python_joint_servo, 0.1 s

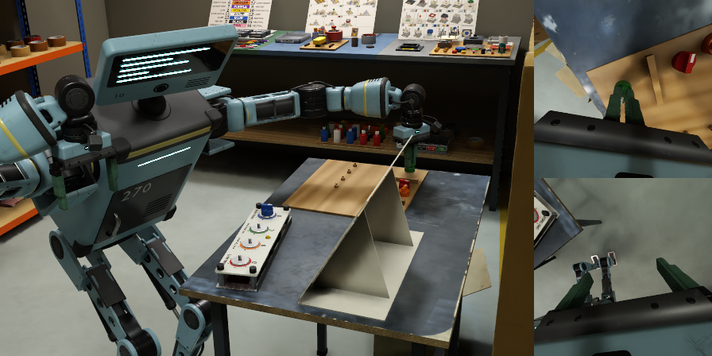R joints 160 69 -81 126 -53 115 -114, 337 -317 264, 0 -1 -100, 0 -100 1, 109. L joints 126 73 -86 48 -93 93 140, 477 720 51, 0 0 -100, -26 -97 0, 9. Torso joints 265. Base. Camera 1451 -956 776, -64 67 -37, 74 68 -4
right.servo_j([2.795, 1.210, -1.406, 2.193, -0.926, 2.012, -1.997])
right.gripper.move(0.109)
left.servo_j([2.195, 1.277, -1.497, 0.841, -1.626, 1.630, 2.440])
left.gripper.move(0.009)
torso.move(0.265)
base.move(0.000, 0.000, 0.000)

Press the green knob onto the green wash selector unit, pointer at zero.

left.servo_j([2.198, 1.366, -1.476, 1.120, -1.615, 1.666, 2.462])
left.gripper.move(0.000)
